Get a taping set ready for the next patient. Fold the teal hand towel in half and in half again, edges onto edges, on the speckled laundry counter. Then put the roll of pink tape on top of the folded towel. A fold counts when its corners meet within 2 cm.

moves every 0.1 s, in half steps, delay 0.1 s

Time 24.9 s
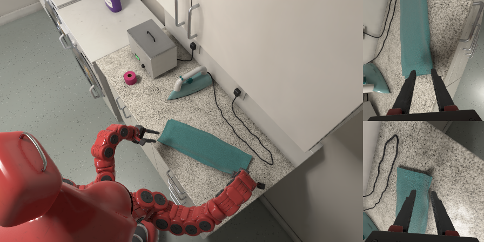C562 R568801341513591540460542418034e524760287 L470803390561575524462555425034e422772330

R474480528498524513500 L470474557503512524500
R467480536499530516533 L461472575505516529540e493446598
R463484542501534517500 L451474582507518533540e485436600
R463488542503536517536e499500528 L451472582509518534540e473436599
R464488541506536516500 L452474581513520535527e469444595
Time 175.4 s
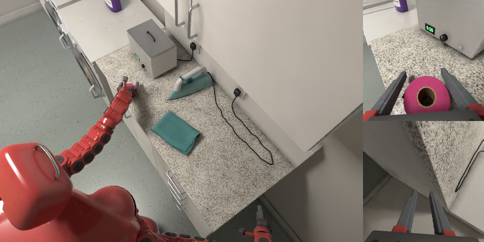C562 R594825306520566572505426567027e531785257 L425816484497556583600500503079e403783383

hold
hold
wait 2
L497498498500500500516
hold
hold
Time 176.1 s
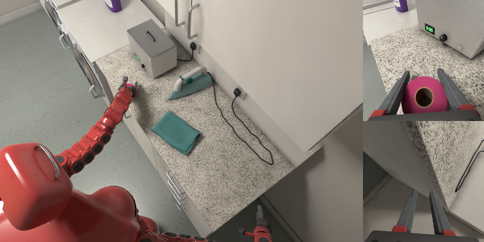C562 R594825306520566572505426567027e531785257 L425816484497556583600499503064e404783383

L498498499
hold
hold
L499498487
L499498466
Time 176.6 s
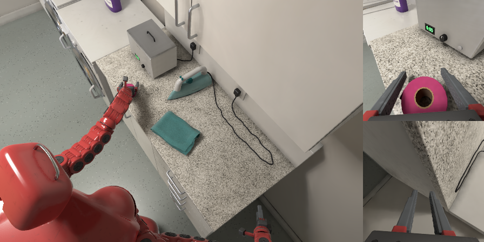C562 R594825306520566572505426567027e531785257 L425816484497556583600500504080e404783383

L499498447
L497498438
L495500449
L495500471
L498500489
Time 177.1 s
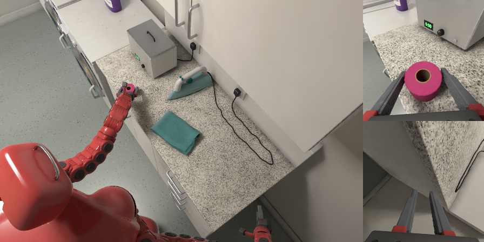C562 R594825306520566572505426567027e531785257 L425816474498556583600499503080e407790373

hold
L497496498502500501476
hold
hold
hold
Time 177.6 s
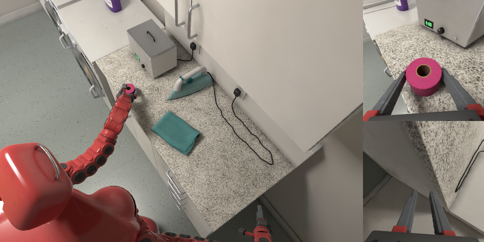C562 R594825306520566572505426567027e531785257 L425816472497556583600500503070e407791371

hold
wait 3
L503478492
L510458481500502500500
L533440457500506500500
L554440432500508500500
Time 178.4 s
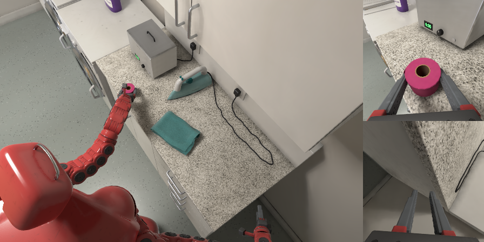C562 R594825306520566572505426567027e531785257 L426813471498556583600500503064e409790370

L574448417500510500500
L583460413500512500500
L589472412499512502500
L591478412500512500500
L594482411500514500500
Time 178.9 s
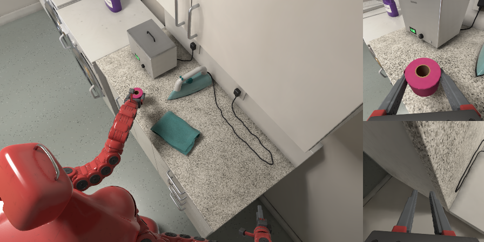C562 R594825306520566572505426567027e531785257 L442803454505556583600499494064e420786356

L595486409500514500500
L594490411500514500500
L593494413500514500500
L593498413500514500500
L593502413500514500500
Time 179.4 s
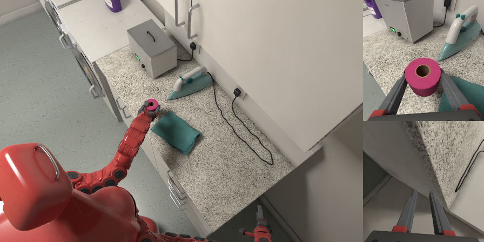C562 R594825306520566572505426567027e531786257 L464800434514556582599500483064e431784341

L593508413500514500500
L594512416500514500500
L584518423500512500500
L572522435500510500500
L552528450498508499500
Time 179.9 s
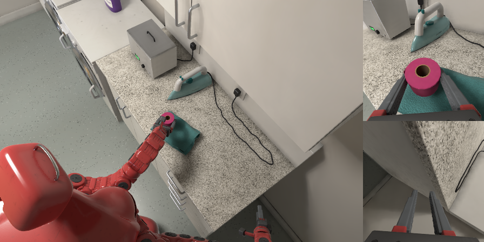C562 R594825306520566572505426567027e531786257 L486803415522556580596500473064e438784329

L535530465498506499500
L520528480
L509522489501502498500
L503514495
hold
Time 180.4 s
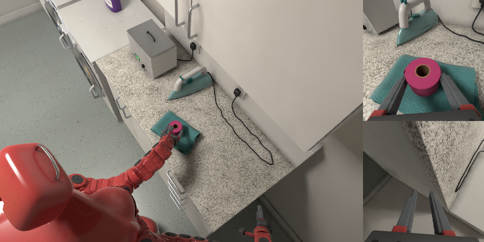C562 R594825306520566572505426567027e531786257 L495810408526556579595500469064e439787325

L497498498
hold
hold
L498496499500500500516
hold
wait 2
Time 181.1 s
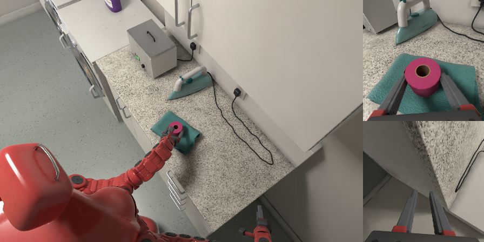C562 R594825306520566572505426567027e531786257 L495811407526556579595500469065e439788325

L497498498
hold
L498496496
L494482487
L489466473
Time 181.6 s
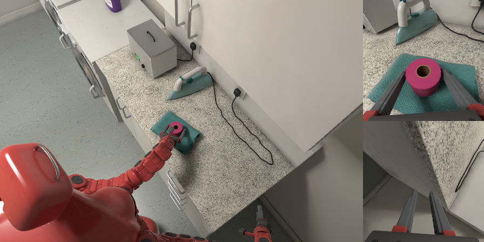C562 R594825306520566572505426567027e531786257 L495811407526556579595500469080e439788325

L485444454
L483428441500498500500
L485420432500496500500
L488416430500494500500
L497416428502492501500
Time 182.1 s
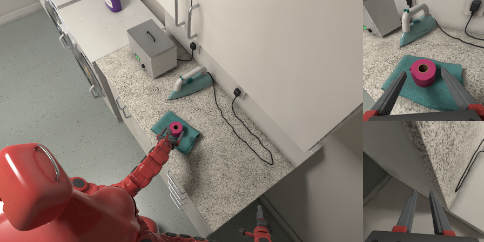C562 R594825306520566572505426567027e531786257 L492799398526556579595499469080e440782315

L502422432502492501500
L503446452
hold
hold
L498496499500498500500
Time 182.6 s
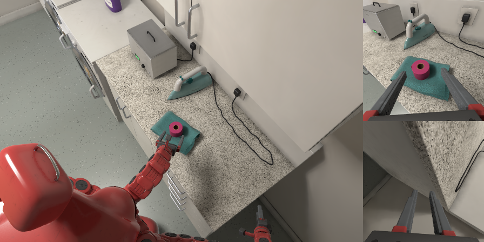C562 R594825306520566572505426567027e531786257 L492785385522556580596500473080e443773306

hold
hold
hold
L497498498
hold
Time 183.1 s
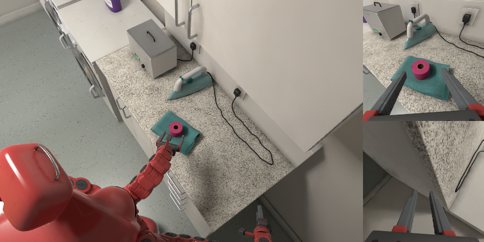C562 R594825306520566572505426567027e531786257 L492785385521556580597500474080e444773306

hold
hold
hold
hold
hold
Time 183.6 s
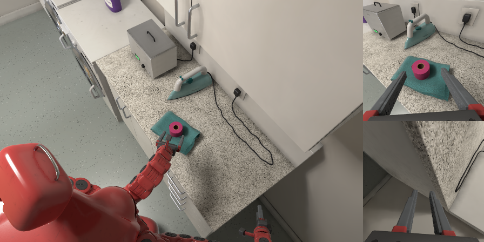C562 R594825306520566572505426567027e531786257 L492785385522556580597500474080e444773306

done
